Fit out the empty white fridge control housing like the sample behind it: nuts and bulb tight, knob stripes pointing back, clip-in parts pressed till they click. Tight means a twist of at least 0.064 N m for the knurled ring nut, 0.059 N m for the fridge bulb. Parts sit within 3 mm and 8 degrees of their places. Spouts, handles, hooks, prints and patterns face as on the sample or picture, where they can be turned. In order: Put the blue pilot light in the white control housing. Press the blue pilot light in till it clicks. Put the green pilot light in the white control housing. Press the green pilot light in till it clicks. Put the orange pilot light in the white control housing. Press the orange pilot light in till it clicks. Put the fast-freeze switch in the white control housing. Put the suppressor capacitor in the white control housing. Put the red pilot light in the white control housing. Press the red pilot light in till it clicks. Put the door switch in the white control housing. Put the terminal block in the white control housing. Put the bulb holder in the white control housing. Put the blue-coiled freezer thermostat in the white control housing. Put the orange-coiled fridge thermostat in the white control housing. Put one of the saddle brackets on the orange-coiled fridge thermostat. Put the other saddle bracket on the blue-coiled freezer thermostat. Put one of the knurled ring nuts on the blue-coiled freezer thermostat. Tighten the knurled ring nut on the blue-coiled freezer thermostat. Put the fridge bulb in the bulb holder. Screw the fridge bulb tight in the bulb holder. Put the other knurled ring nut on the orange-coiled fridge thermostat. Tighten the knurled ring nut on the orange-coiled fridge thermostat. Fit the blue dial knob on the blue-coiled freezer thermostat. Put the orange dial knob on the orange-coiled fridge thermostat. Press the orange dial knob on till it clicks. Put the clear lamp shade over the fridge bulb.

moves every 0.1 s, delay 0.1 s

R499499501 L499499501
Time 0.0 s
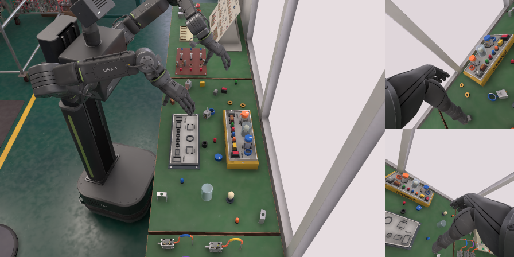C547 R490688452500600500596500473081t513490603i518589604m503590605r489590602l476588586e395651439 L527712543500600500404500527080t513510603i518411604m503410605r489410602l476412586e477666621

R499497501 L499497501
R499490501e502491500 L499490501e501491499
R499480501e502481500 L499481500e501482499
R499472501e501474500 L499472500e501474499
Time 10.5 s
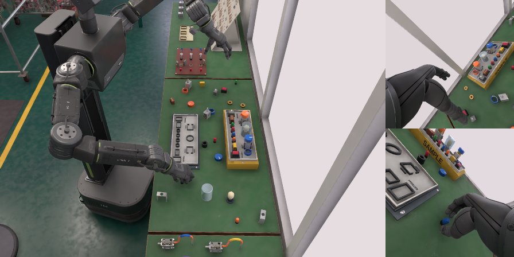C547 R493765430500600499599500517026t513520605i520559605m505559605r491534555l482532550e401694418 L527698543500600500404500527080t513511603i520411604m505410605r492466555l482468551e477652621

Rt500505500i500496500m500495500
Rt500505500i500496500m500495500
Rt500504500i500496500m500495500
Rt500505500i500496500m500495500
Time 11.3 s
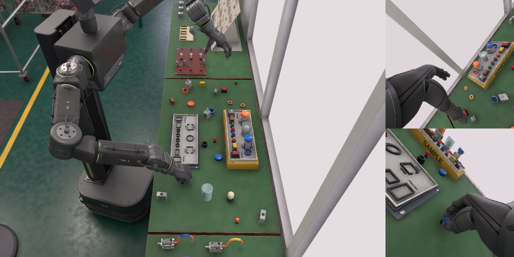C547 R493765430500600499599500517007t513529605i520549605m505548606r491534555l482532550e401694418 L527698543500600500404500527080t513511603i520411604m505410605r492466555l482468551e477652621

Rt500509497i499498499m500495498r500500499
Rt501513496i499497498m499493497r500500497l501500498
R499497501
R499494501
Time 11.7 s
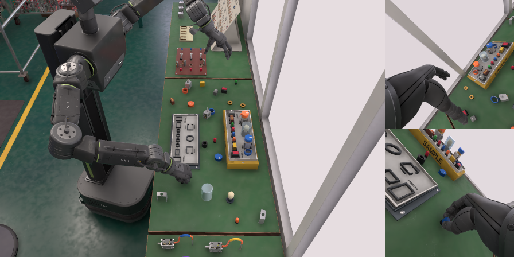C547 R493765430500600499599500517006t513530605i520548605m506547606r491534554l482532549e401694418 L527698543500600500404500527080t513511603i520411604m505410605r492466555l482468551e477652621

R499488501i499496499r500500498l501500498
R499481501m500495498r500500498
R499480501
Rt500510497i499495498r500500498l500500498
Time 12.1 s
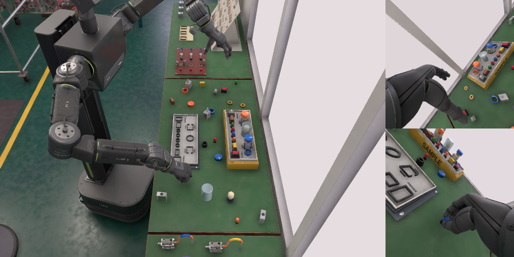C547 R493762430500600499599500517005t513530604i520549605m505547606r492534552l483532547e400693418 L527698543500600500404500527080t513511603i520411604m505410605r492466555l482468551e477652621

hold
hold
Rr500501498l500501499
hold
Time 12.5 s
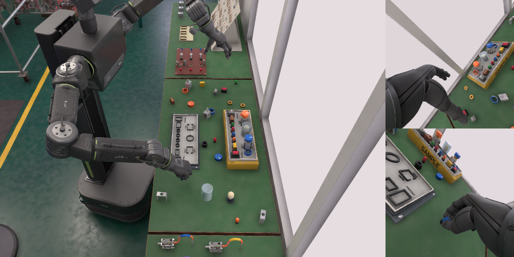C547 R493759430500600499599500517005t513530604i519549605m505547606r492533550l482533545e399692417 L527698543500600500404500527080t513511603i520411604m505410605r492466555l482468551e477652621

R499495507
R498487517
R496484532t499510497r500501499l500501499
R494486548
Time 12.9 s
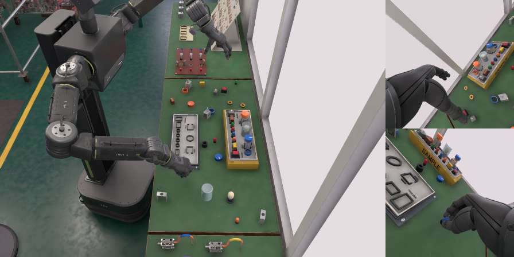C547 R492757433500600499599500517005t513530604i519549605m505547606r492534549l482534544e399692417 L527698543500600500404500527080t513511603i520411604m505410605r492466555l482468551e477652621

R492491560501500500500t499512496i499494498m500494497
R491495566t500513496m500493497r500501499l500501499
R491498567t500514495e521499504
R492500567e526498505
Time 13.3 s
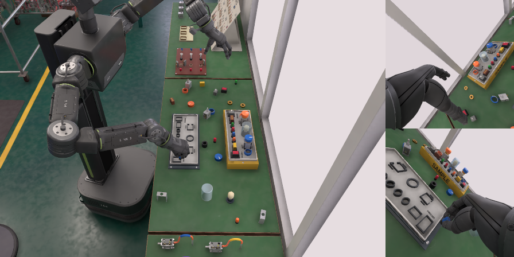C547 R490754454500600500599500517005t513531605i519548605m505547606r492535547l482535543e400691418 L527697543500600500404500527080t513511603i520411604m505410605r492466555l482468551e477652621

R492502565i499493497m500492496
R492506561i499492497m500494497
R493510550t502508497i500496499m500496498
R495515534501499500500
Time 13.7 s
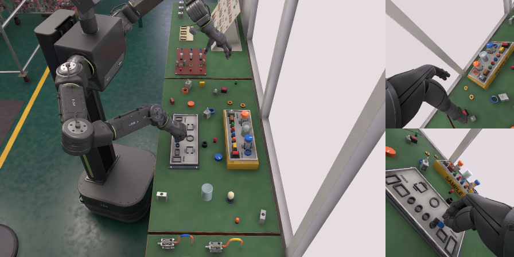C547 R487755476500600500599500517000t512537602i519544603m505543604r492536547l482535543e411692420 L527698543500600500404500527080t513511603i520411604m505410605r492466555l482468551e477652621

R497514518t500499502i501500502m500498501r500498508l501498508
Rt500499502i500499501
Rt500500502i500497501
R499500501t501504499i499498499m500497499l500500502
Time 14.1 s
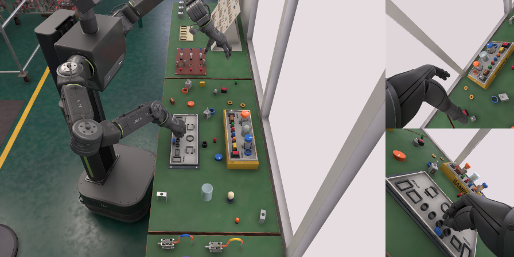C547 R486759483500600500598500518000t512535605i520544605m506543606r492534554l482533549e416695422 L527698543500600500404500527080t513511603i520411604m505410605r492466555l482468551e477652621

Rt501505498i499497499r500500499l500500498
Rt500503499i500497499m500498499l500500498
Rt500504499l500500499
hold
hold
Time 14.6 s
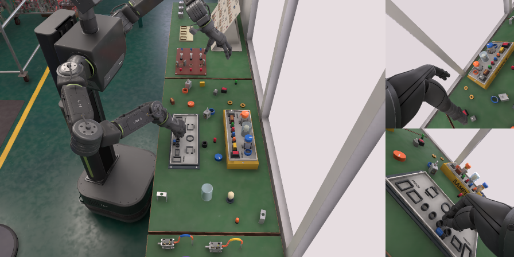C547 R486760483500600500598500518000t512535605i520541605m506542606r492534554l482533549e416695422 L527698543500600500404500527080t513511603i520411604m505410605r492466555l482468551e477652621

Rt500504499
Rr500500501
hold
Rl500500501
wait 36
Rt501500500i501505501
Rt500487502i501517503m498492489
Rt499471502i498534503m498489475
Rt499465499i496541499m499494463r500500501
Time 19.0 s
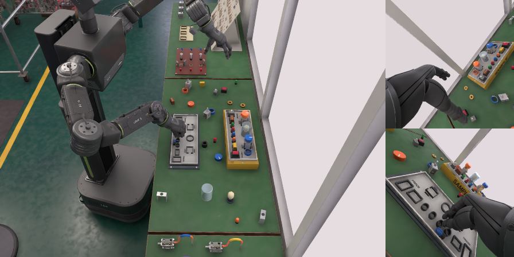C547 R486760483500600500598500518001t513529606i521548607m505537600r492534555l482533550e416695422 L527698543500600500404500527080t513511603i520411604m505410605r492466555l482468551e477652621

Rt500466496i494531497m501502468
Rt501478496i496519496m501505482
Ri496512496m501503494
hold
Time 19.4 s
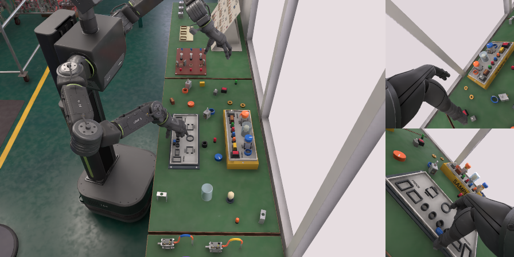C547 R486760483500600500598500518055t512492604i515582606m505536563r492534556l482533550e416695422 L527698543500600500404500527080t513511603i520411604m505410605r492466555l482468551e477652621

Ri498505498
R499499500500497500500t500503501i499497500
R496498499500484500500t500508501i500491500
R494498497500470500500t500511501i500489500
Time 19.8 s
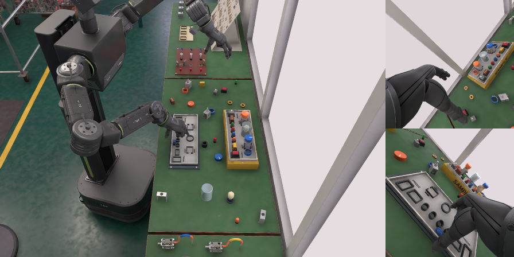C547 R486759483500600500598500520056t513491604i513583606m505536563r492534556l482533550e416695422 L527698543500600500404500527080t513511603i520411604m505410605r492466555l482468551e477652621

R493498496500460500500t500512500
R494498496500458500500t500511500i500492499
R496499496500457499500t500512500i500490500
R497500496500457499500t500506500i500495500
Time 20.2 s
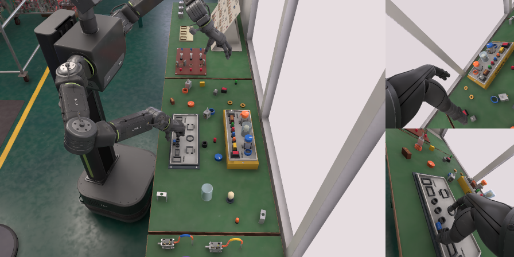C547 R484759481499600500578501562036t513505605i513571605m505536563r492534556l482533550e413691421 L527697543500600500404500527080t513511603i520411604m505410605r492466555l482468551e477652621

R496501497500457499500t500504500i500495500
R495502498501456500500t500503500
R495504499501456500500t500503500e519512508
R496505500501459500500t500501500i500498500m500500499e522511510
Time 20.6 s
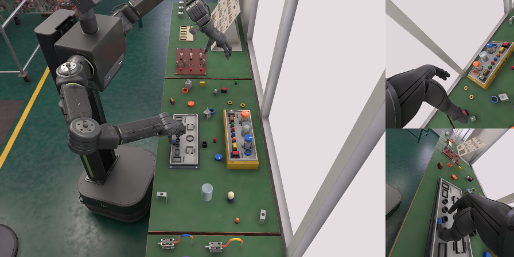C547 R483760480499600499536501593026t513511605i513565605m505536563r492534556l482533550e415693422 L527698543500600500404500527080t513511603i520411604m505410605r492466555l482468551e477652621

R498504501500473499500t500505499i500493499m500500498r500500499e517507508
R498502501500487500500t500502500i499500500m500500499r499500500e510504505
R499500501i500502500
Rm500500501
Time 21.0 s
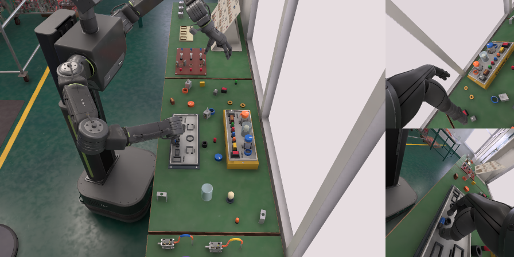C547 R483761480500600500506500600022t513515604i513562605m505536562r492534555l482533550e421695424 L527698543500600500404500527080t513511603i520411604m505410605r492466555l482468551e477652621

hold
Rr501500500
hold
R499500500
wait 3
R499500500500498500500
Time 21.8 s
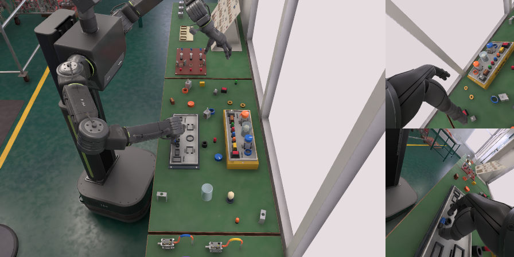C547 R482762480500600500506500600023t513514605i513564605m505536562r492534555l482533550e421695424 L527698543500600500404500527080t513511603i520411604m505410605r492466555l482468551e477652621

R499501500500496500500
R499505500500496500500
R499508500
R499509501
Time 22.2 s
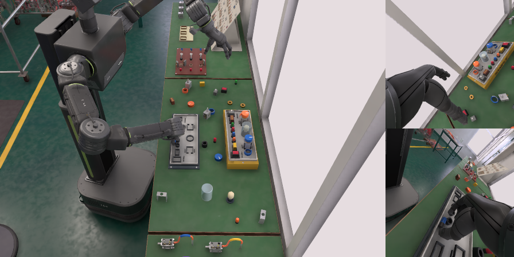C547 R482763479499600500502500600023t513514605i513564605m505536562r492534555l482533550e422696425 L527698543500600500404500527080t513511603i520411604m505410605r492466555l482468551e477652621

R499506501
R499504501
R499503501
R499504501
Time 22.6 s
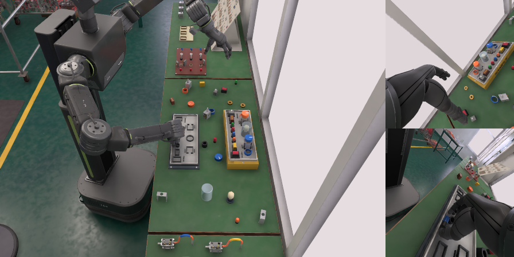C547 R482765480499600500502500600023t513514605i513564605m505536562r492534555l482533550e422697425 L527698543500600500404500527080t513511603i520411604m505410605r492466555l482468551e477652621

R499504500
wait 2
Rt500503500i500498500
Rt500505500i500496500
hold
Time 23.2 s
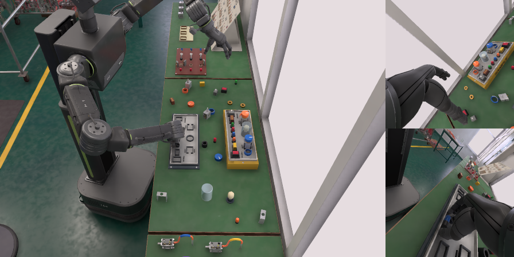C547 R482766479500600500502500600023t513515605i513565605m505536562r492534555l482533550e422698425 L527698544500600500404500527080t513511603i520411604m505410605r492466555l482468551e477652621

Rt500505500i500496500
Rt500505500i500496500
Rt500505500i500496500
Rt500505500i500496500
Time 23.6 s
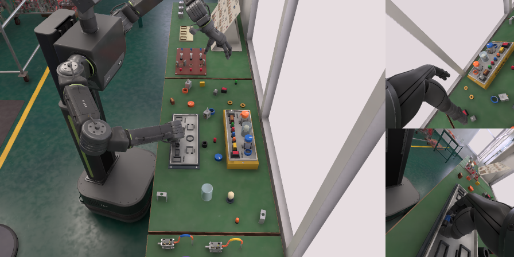C547 R482766479500600500502500600017t513518605i513560605m505536562r492534555l482533550e422698425 L527698543500600500404500527080t513511603i520411604m505410605r492466555l482468551e477652621

Rt500506500i500496500
Rt500506500i500495500
Rt500504499i500497499
Rt501508498i501493498m500500498r500500498l500500499
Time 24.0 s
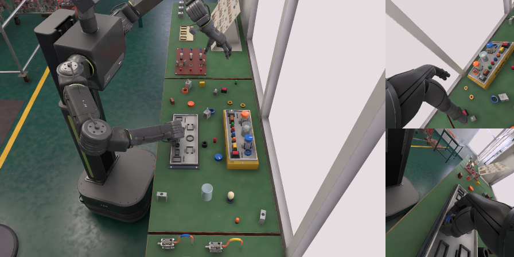C547 R482766479500600500502500600013t513521605i513558606m505536562r492534555l482533550e422698425 L527698543500600500404500527080t513511603i520411604m505410605r492466555l482468551e477652621

Rt501511496i502490497m500500497l500500498
Ri501490498r500500497l501500498
Rt501512497m500500497l501500498
R499500501m500500497r500500498l501500498
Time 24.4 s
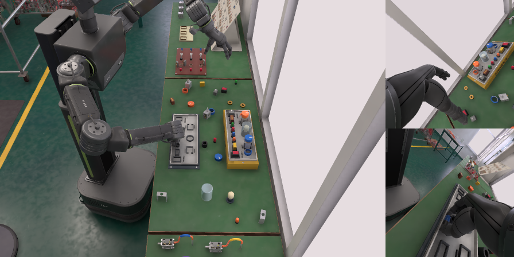C547 R482766479500600500502500600012t513522604i513557605m505536560r492534553l482533548e422698425 L527698543500600500404500527080t513511603i520411604m505410605r492466555l482468551e477652621

R499498501r500500498l500500498
R500495501m500500497r500500498l500500498
R500491501
R499488501t500510498i501489497m500500497r499500498l500500498
